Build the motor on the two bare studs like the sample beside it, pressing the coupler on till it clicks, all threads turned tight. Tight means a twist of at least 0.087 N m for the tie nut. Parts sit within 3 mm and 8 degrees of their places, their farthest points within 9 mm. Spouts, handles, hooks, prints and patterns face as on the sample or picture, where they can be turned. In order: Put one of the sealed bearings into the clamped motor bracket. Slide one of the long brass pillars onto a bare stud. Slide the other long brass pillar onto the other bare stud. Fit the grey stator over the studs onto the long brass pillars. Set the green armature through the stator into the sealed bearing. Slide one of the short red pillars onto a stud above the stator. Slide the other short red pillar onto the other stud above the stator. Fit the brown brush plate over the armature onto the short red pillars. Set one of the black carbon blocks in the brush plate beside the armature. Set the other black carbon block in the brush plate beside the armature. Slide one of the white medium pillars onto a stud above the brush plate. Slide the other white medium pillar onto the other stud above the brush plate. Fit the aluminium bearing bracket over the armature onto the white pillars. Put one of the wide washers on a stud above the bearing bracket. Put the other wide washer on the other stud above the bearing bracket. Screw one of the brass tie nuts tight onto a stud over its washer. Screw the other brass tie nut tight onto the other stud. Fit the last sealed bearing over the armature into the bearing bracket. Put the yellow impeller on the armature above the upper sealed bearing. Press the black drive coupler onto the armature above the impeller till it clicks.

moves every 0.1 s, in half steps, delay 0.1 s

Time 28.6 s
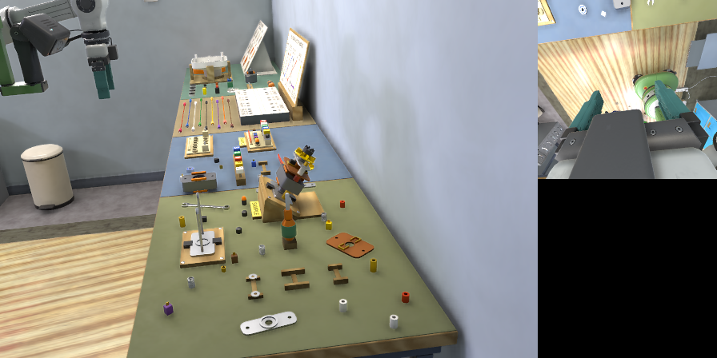C524 R386578577500600500518500402094e305539578

hold
R500496500
R500486500e500486500
R500472500e500470500
R500458500e500460500
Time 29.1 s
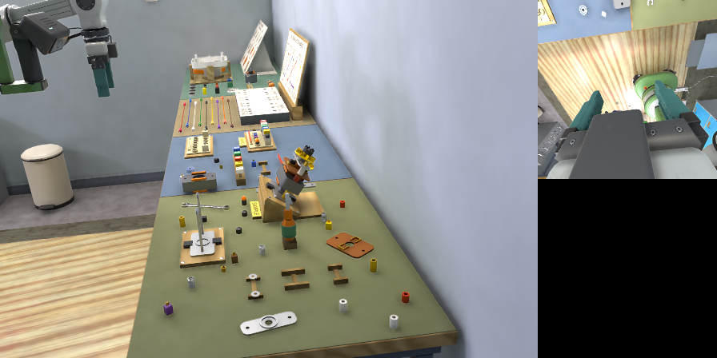C524 R386576578500600500518500402094e305538578

R500450500e501456498
R501450498e501456498
R501456498e500460500
R500462500e499462502
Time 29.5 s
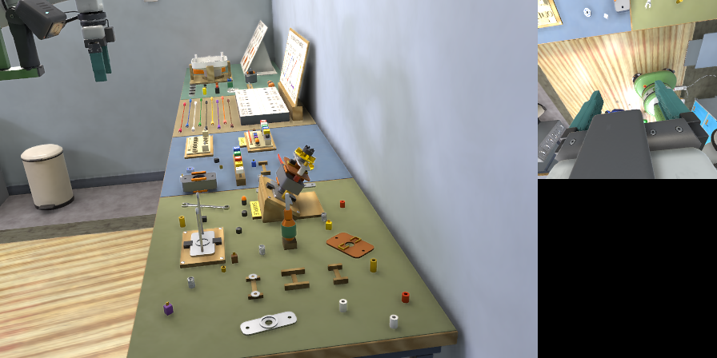C524 R386566577500600500518500402094e306528578

R500460500e499460502
R500456500e500456500
R500456500e500458500
R498458499e500458500
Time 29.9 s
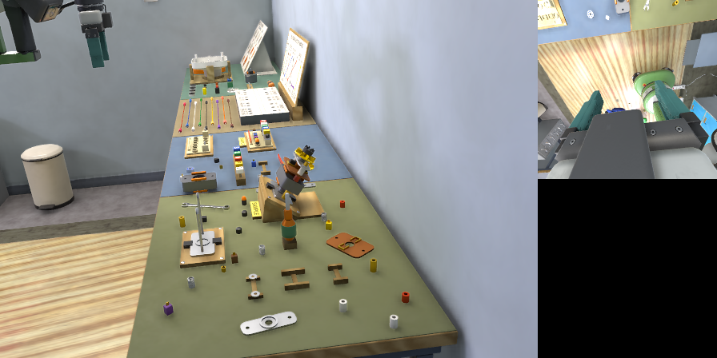C524 R386557578500600500518500402094e306519578

R498458499e500458500
R500456500e500458500
R500460500e500460500
R500470500e499462502
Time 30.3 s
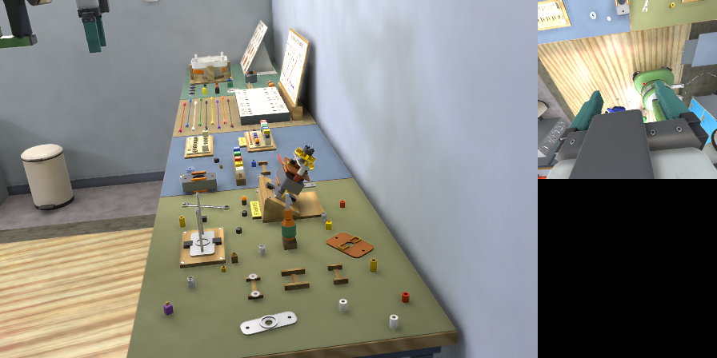C524 R386548578500600500518500402094e306510578

R500482500e497474501
R500494500
hold
hold
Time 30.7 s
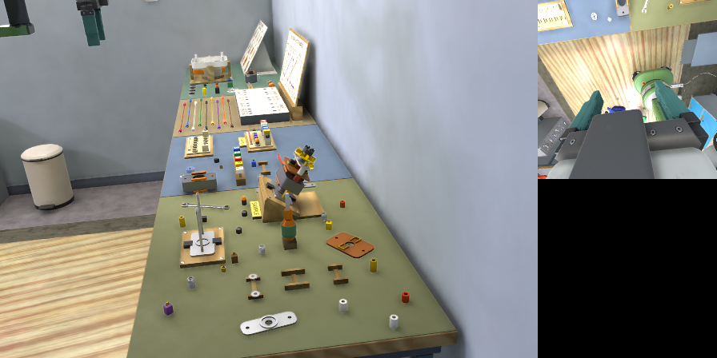C524 R386545578500600500518500402094e305505578

hold
hold
R505508504501500498460
R512522509501500496460
R521544518500500494460
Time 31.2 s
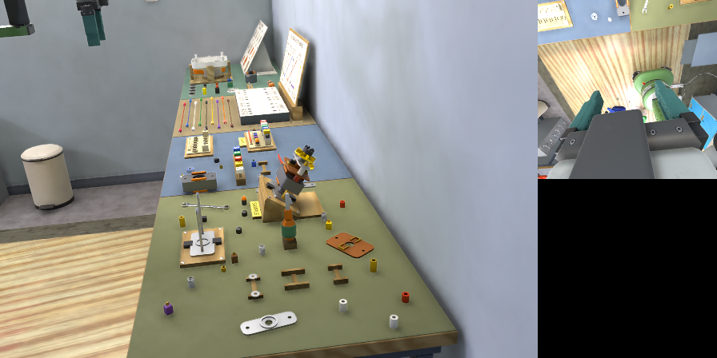C524 R386545578501600500518500402094e305505578

R529562526501500492460
R536578535502500488460e508550520
R540586536503500486465e506556519
R541588539503500486500e510560519
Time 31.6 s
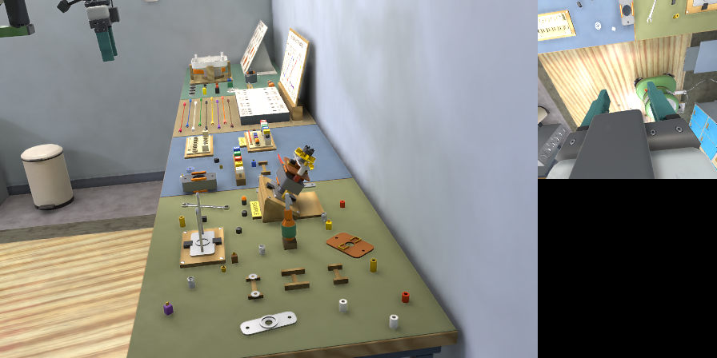C524 R392558583507600501518499402064e307514582

R543590539503500486500e513562518
R541590539503500486500e513564516
R541590539503500486500e512564513
R541590539505500487500
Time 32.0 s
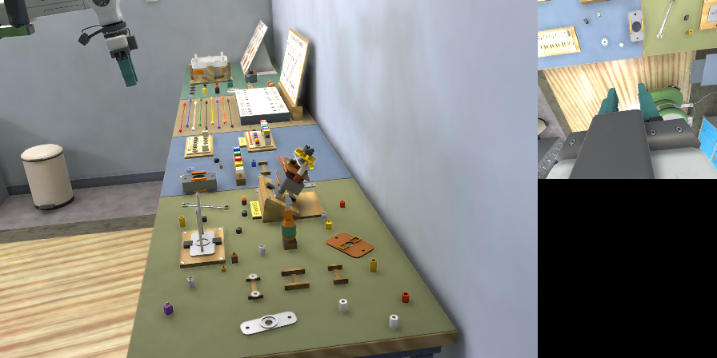C524 R402578592516599502518499402038e310528586

R541588539505500487500
R541588539503500486500
R539590538503498486500e518568502
R539590538503498486500e517562500
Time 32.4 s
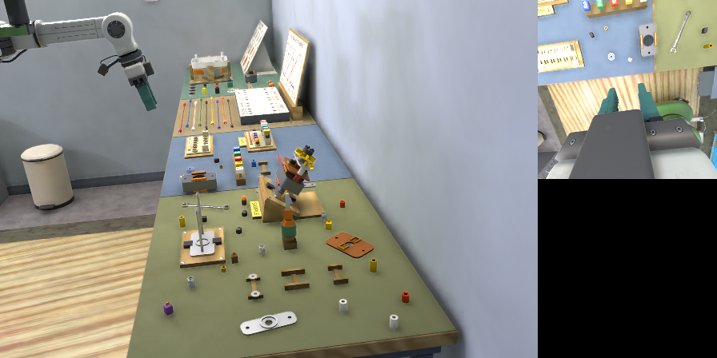C524 R412600601527596505518500402038e314546588

R541588539503500486500e524564498
R539590540503500486500e523566496
R539590538505500487500
R539590538505500487500
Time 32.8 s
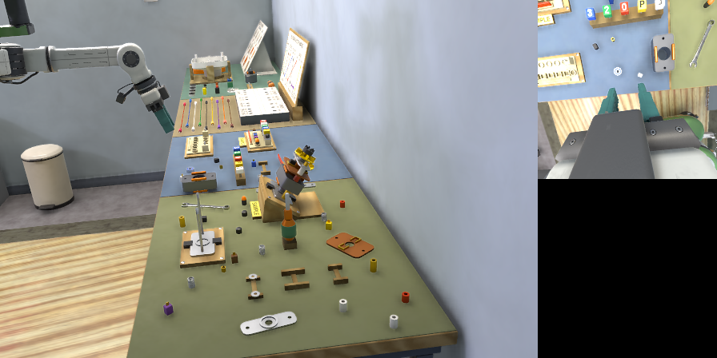C524 R419617608535594506518499402038e318556588

R540588536502500488500
R531584531502498490500
R523576524503498492500e525546486
R512556515502500494500e516530491
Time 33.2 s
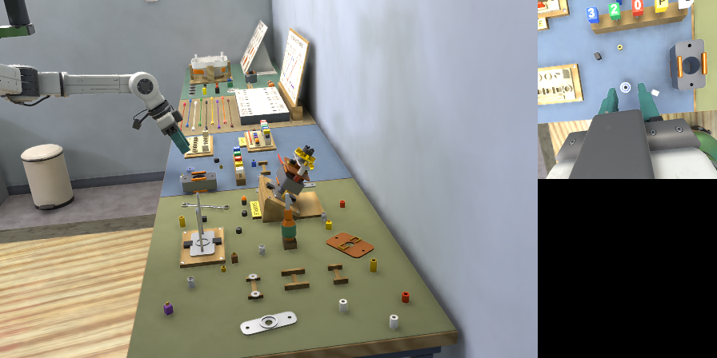C524 R427637615542590507518499402038e325571585

R504534506
R499514502
hold
hold
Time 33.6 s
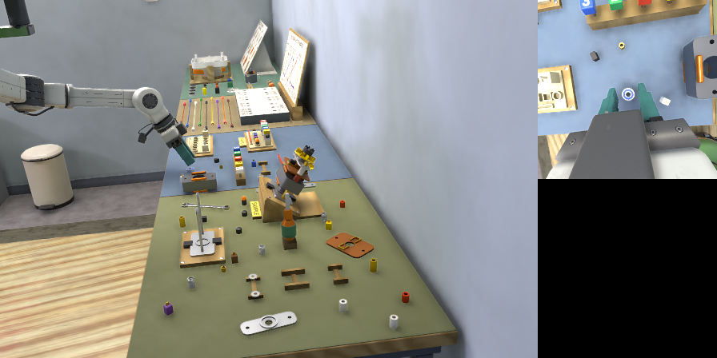C524 R429646617545589508518500402038e327576583

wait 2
R500500500
R502506501
R502518501
R501526503
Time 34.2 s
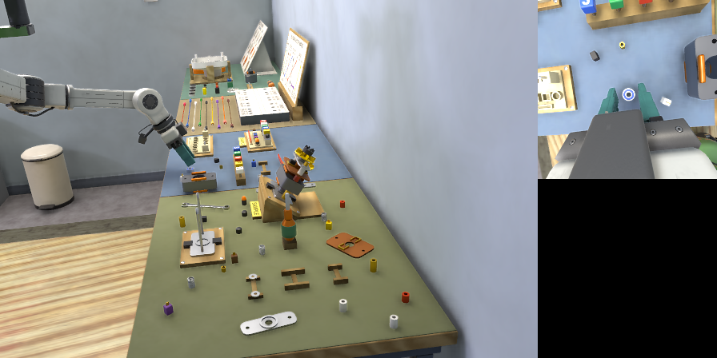C524 R429647617545589508518500402038e328576583

R499530502
R500522500
R501510498
R500502500
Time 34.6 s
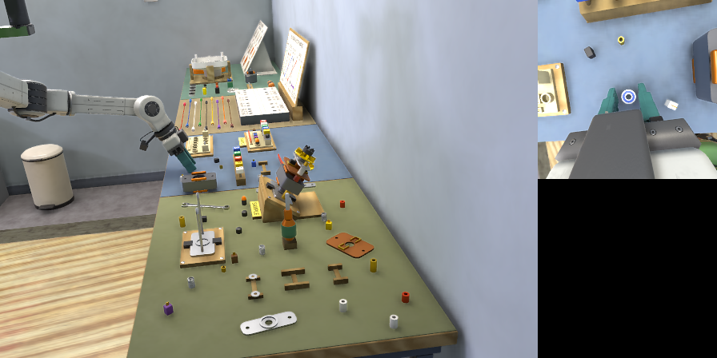C524 R429652617545589508518500402038e329580582

hold
R500498500500498500462
hold
hold
hold
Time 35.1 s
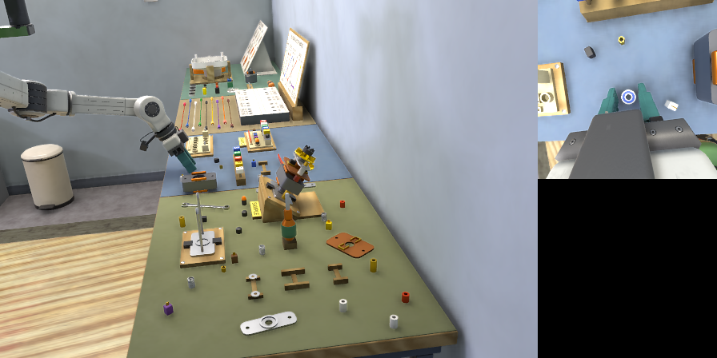C524 R429652617544589508519500402036e329580582

hold
hold
R498494499
R498482499
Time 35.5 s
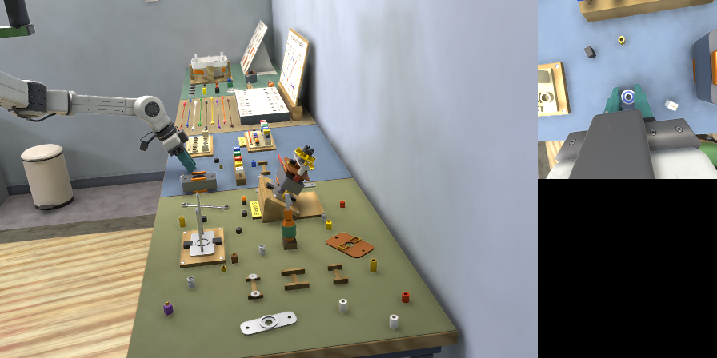C524 R429652617544589508519500402025e329580582

R500462494
R504444482e487466512
R509438459500502500500e486460514
R515444431
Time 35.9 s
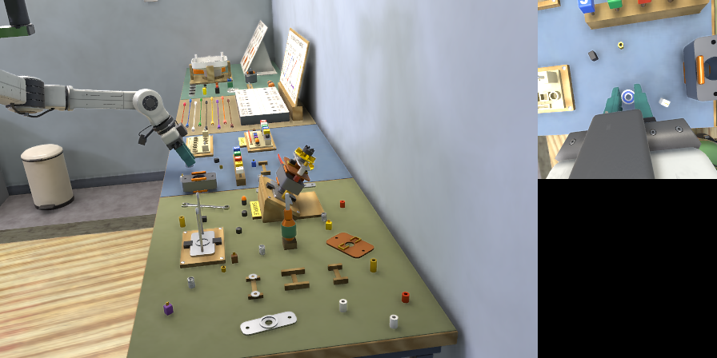C524 R429645616545589509519500402025e327576583

R520456411500502500500
R523460404
R522462401e512476509
R522462401500502500500e518476509
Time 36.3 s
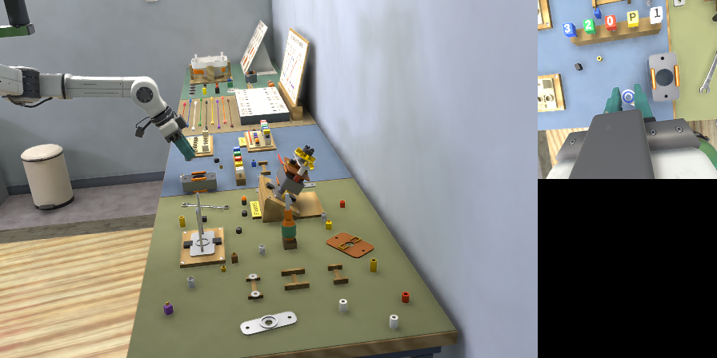C524 R433634598545589509518500402025e326570585

R522466401e525482507
R522468399498502499500e532486505
R522468399
R522470399500502500500
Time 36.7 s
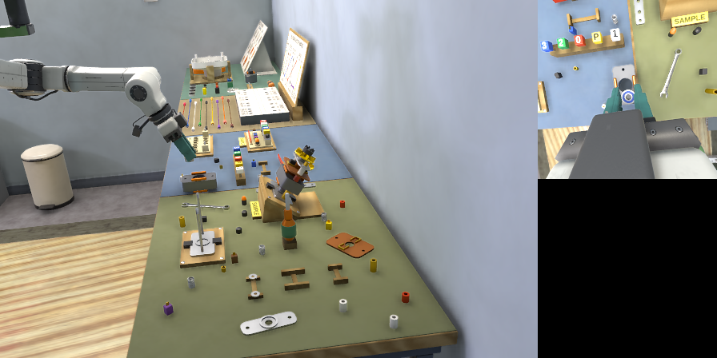C524 R438627577545589508517500401025e331566587

R523472398
R523474398500502500500e562490500
R523476398
R523478398499504502500
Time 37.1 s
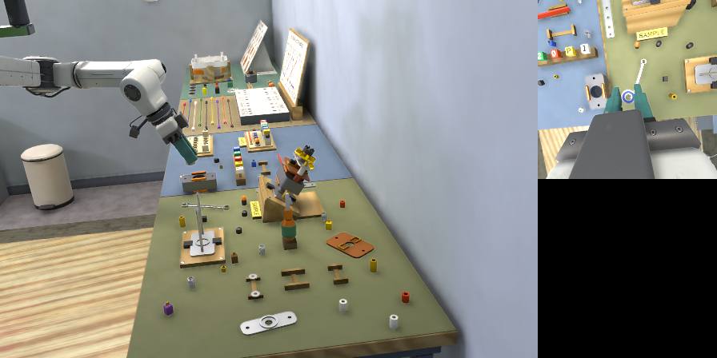C524 R443621555545589508516500401025e342564587

R523478398
R523480398e583496482
R523484398498502499500e586498474
R524486396e592500466
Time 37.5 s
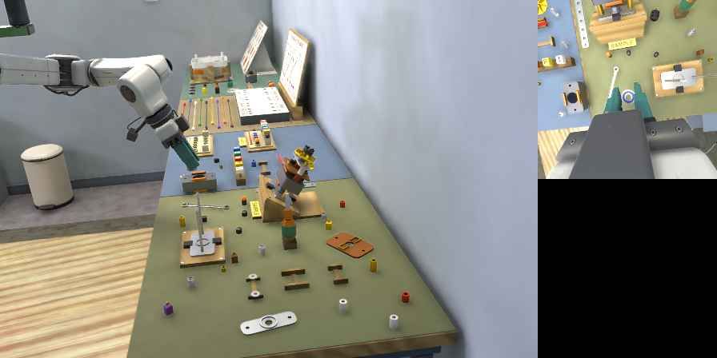C524 R447616533544589507514500401025e359564584

R522490395501502498500e592504459
R522496395e593506451
R520510405500502500500e580514451
R518526422e562522455
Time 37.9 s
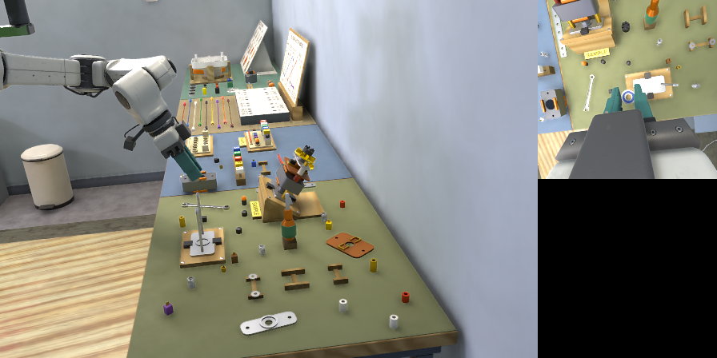C524 R452614510545589506513500401025e379564575

R513550447e537530464
R505576474e508540477
R501590492e490548488
R498588499e485546490
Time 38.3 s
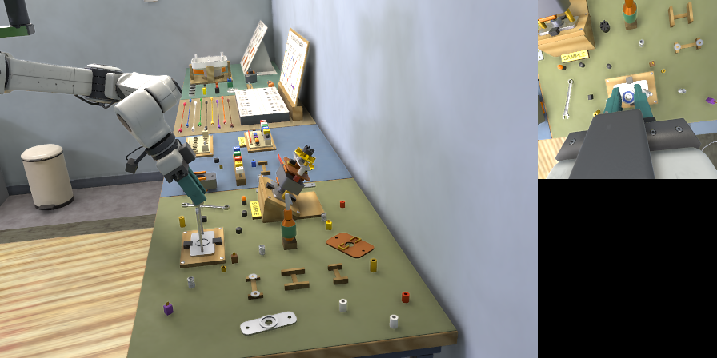C524 R455625498545589506513500401025e388571567

R499572502
R499548502
R498526499
R498510499
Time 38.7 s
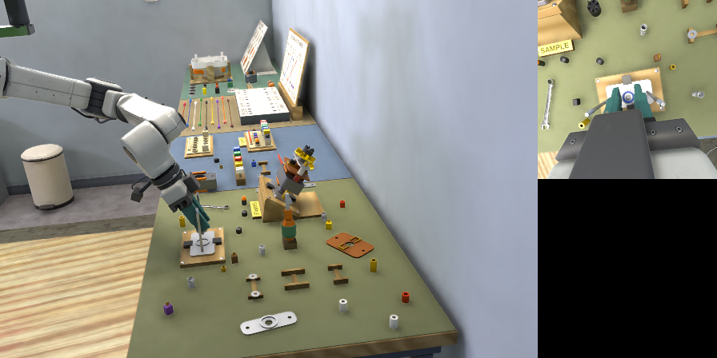C524 R455641498545589506512500401025e385579565

hold
hold
R500498500
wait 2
R500498500
hold
R500498500
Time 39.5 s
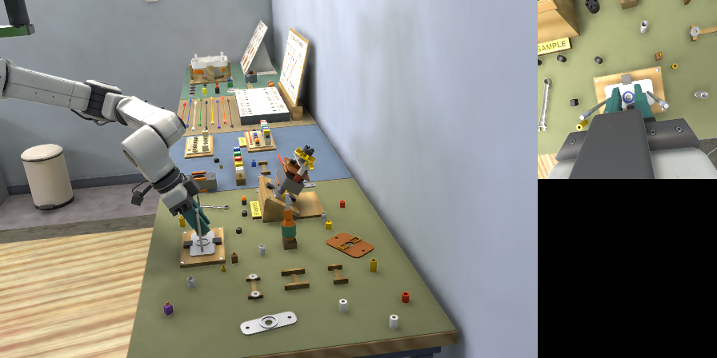C524 R455642498545589506512500401025e385580565

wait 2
R500508500
R497518501
R497522501
R497520501
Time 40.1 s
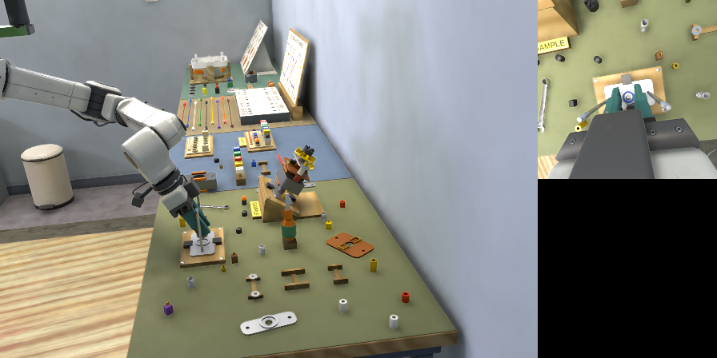C524 R455644498545589506512500401025e384581565

R500518500
R500516500
R501516498
R502518501
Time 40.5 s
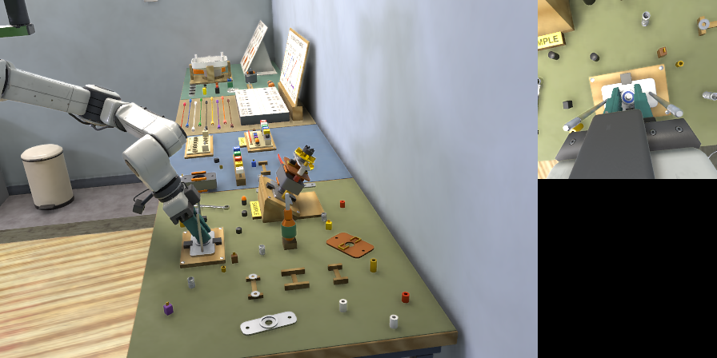C524 R455648498545589506512500401024e383583564

hold
hold
R500506500e504496501
R500498500
